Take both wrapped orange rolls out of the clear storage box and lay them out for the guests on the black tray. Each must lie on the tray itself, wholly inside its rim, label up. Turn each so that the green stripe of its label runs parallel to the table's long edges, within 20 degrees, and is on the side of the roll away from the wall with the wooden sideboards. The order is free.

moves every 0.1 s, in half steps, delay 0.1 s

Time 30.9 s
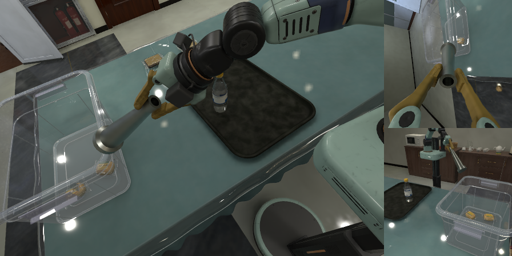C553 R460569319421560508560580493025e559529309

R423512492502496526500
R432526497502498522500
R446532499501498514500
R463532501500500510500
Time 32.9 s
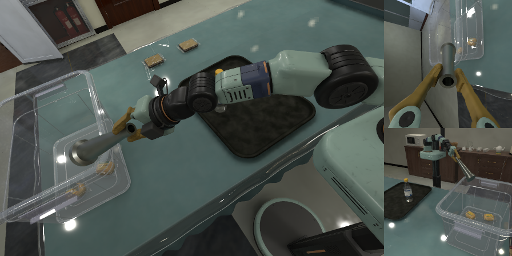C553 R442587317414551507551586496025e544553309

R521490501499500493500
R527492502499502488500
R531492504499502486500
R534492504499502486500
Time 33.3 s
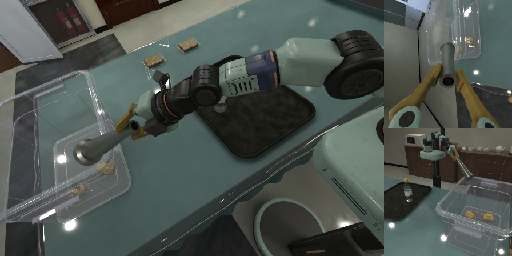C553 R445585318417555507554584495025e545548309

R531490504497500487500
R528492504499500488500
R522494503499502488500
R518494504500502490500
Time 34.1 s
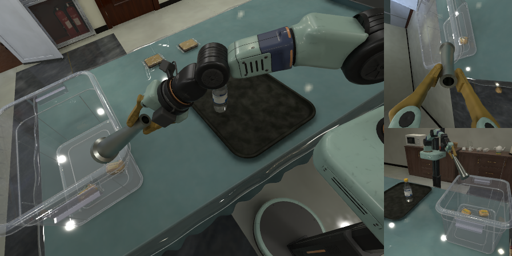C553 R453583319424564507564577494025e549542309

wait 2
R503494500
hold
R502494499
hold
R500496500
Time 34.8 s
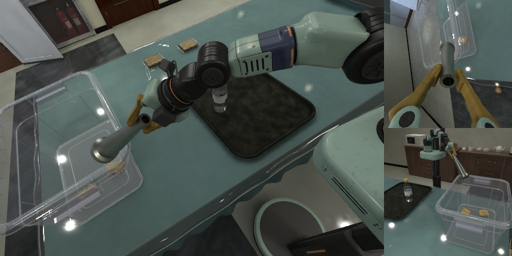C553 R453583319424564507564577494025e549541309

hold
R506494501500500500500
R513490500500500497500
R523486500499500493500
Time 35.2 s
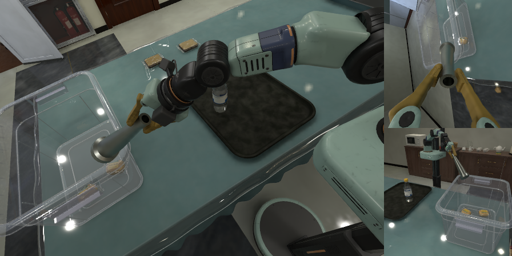C553 R453582319424565508564576494025e549541309

R534484499497500487500
R543482500497500482500
R546482500498502481500
R547482502498502481500
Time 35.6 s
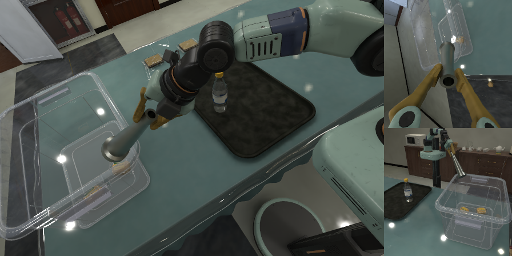C553 R459579319431572507572569493025e551538309

R544482501498502484500
R543484500497500487500
R544484499499500486500
R547486499499502486500
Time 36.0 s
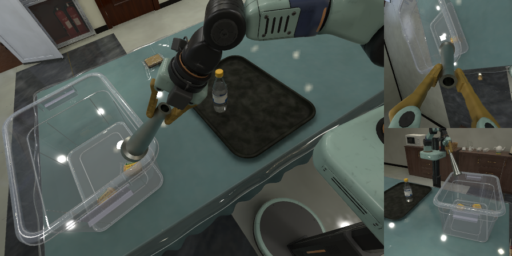C553 R468576319441581506580559491025e553535309

R550488499499502486500
R550488499499502488500
R552490498499500488500
R553492497499500488500
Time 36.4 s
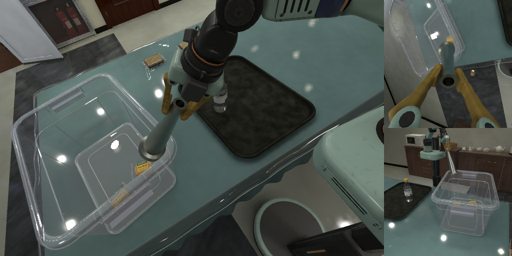C553 R477574319450586506586550490025e557531309

R556492497499500488500
R558492496499502488500
R558494496497502487500
R558496496499502488500
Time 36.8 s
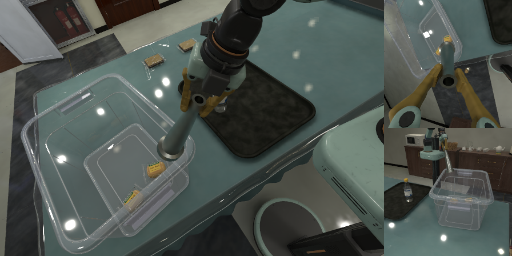C553 R488573318457590506589544489025e563525309

R560496496499500488500
R559496498498500491500
R556498497499500493500
R550498496501502494500
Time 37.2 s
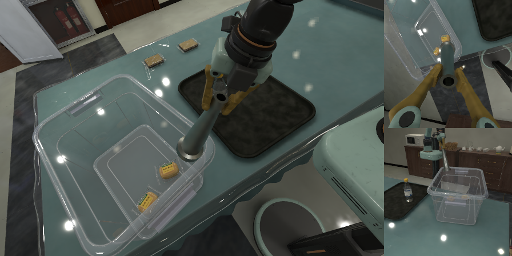C553 R499573318462593504592538488025e571521308

R545498496
R538498496498500494500
R529498498
R519498498
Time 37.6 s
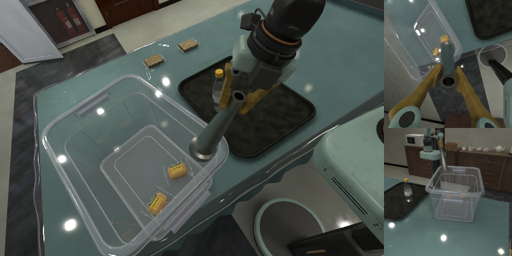C553 R506573317464593505592536488025e578517307

R510498500
hold
hold
R496484501
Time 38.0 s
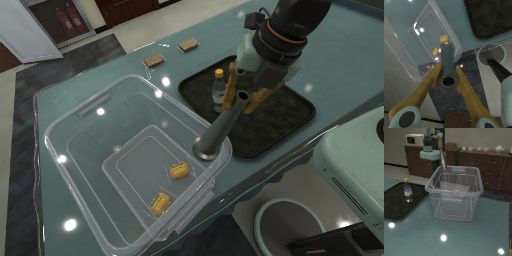C553 R508573317465593505593536488025e580517307

R487468503
R485450504500502500500
R489438506501504502500
R502434509500504500500
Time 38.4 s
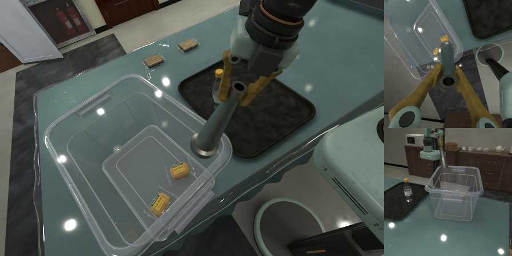C553 R506565317467594504593533487025e576518307

R512438516500506497500
R520454530499510496500
R523470540499514496500
R525486549499518496500
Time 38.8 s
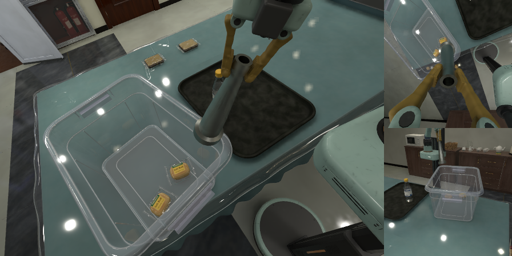C553 R508555322471596505594529481025e571521309

R526496550499520493500
R528502552499520493500
R528504552499518493500
R528508552499518493500
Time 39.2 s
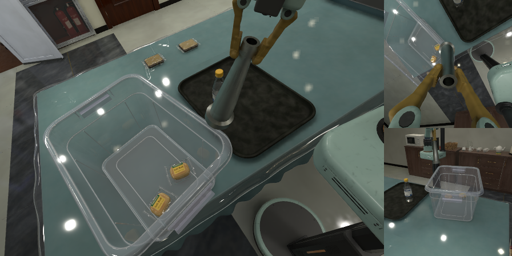C553 R514554332477597508592524468025e570522313

R530512552498520494500
R532514554498522494500
R536518556498522494500
R541526562497524492500
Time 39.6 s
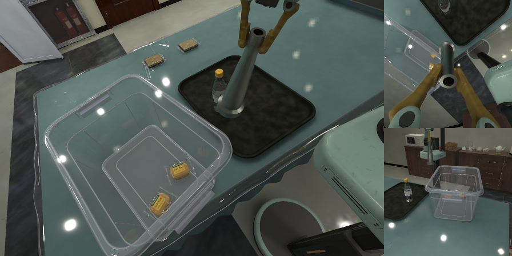C553 R520558343484598508587518455025e570522317

R547534567497528492500
R552544574497530492500
R556554576497530492500
R558562574497530492500
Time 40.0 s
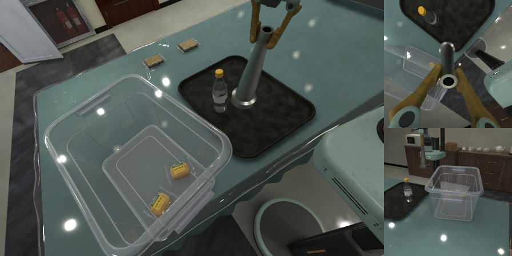C553 R529566358490599507578513438025e573523322

R557566570497530492500
R557570567495530494500
R559572566496530495500
R561574566496528495500
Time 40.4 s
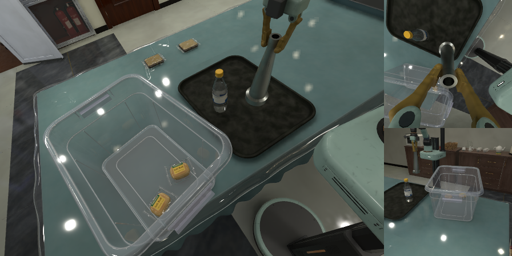C553 R541580373495600505563507423025e575525329

R565574564496528495500
R568574561498528497500
R569572560498528497500
R572570558498528497500
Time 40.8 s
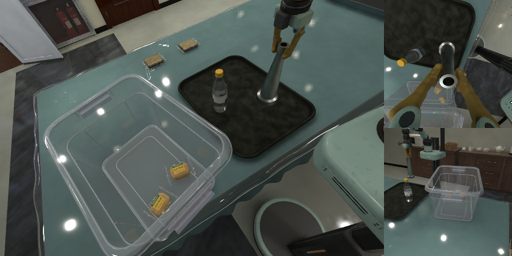C553 R554596386498600503546503411025e578530338

R576570555499528498500
R580568554499528498500
R582566553500528497500
R580564547500526497500
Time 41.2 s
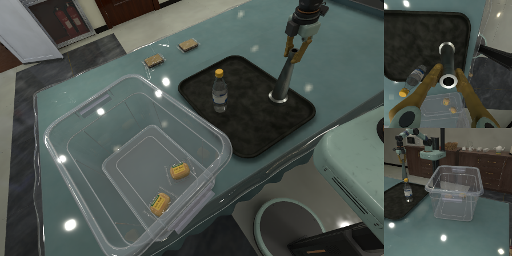C553 R570611398500600501527501404025e583538348

R575562541502524499500
R563560532500520500500
R548558523500514500500
R529554515502508499500
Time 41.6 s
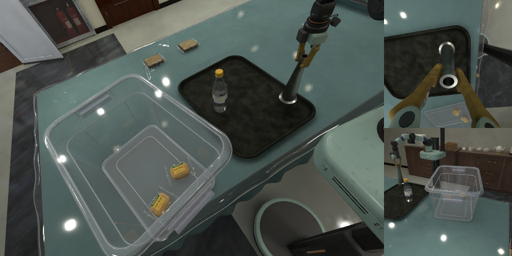C553 R584624406500600500512500401025e589550356

R515546509502506499500
R505534504
R503522500
R500510500
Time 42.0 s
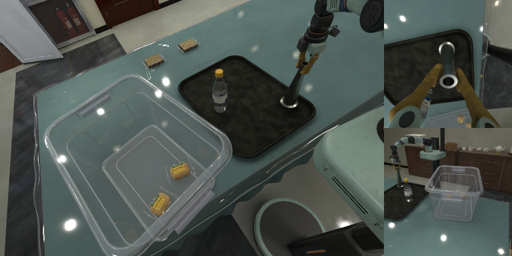C553 R587633407500600501508501400025e591558358

hold
hold
R500498500499500498500
hold
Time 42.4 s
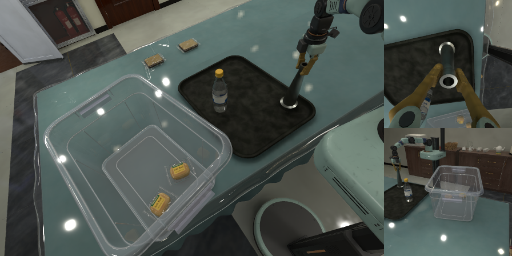C553 R587634407500600501508501400025e591559358

hold
hold
hold
R500500500501500502540
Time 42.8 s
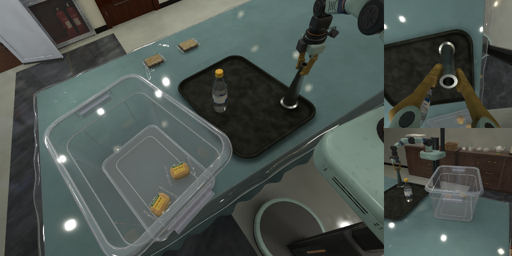C553 R587634407501600500508500400025e591560359

R501500502501500502540
R500500500501500502540
R498500501501500502540
R498500501500500500540
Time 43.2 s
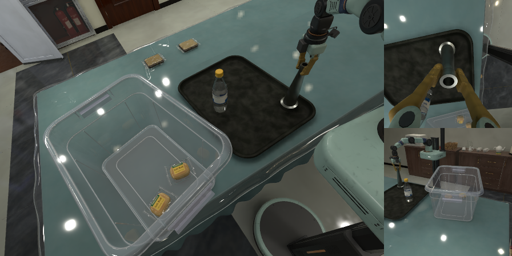C553 R588633407500600501508501400032e591559359

R500504500500500500540
R501500502500500500534
hold
R502500499
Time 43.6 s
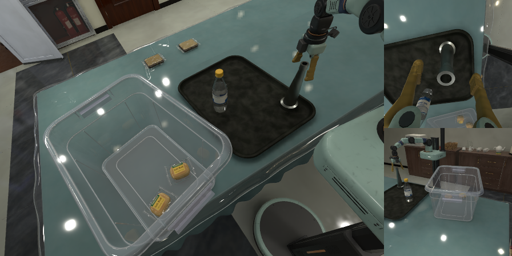C553 R587634408500600501508501400100e591559359

hold
hold
hold
R500494500
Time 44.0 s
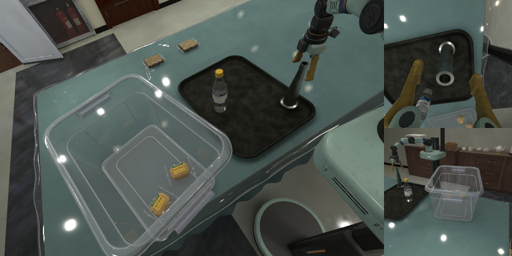C553 R588634407500600501508501400100e591559359

R499474498
R495450494501498502500
R486422485500496503500
R472406474500494503500
